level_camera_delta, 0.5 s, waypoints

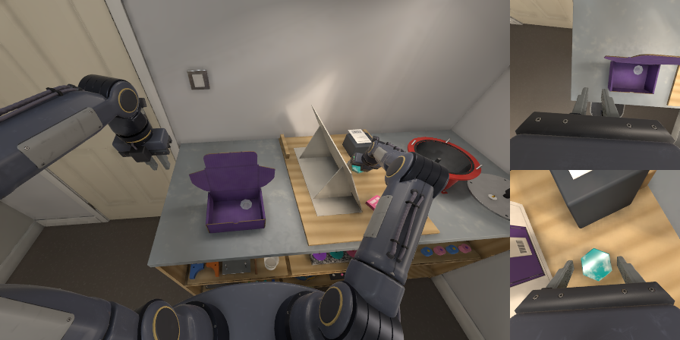R 509 686 638, 13 88 45, 96 0 -27, 82. L -267 389 369, -1 99 17, 100 0 8, 24. Base. Head -4 48. Camera 716, 0 74 67, 100 0 0

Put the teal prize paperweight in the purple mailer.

R500500500500501500466 L500500500500500500500 B500500500
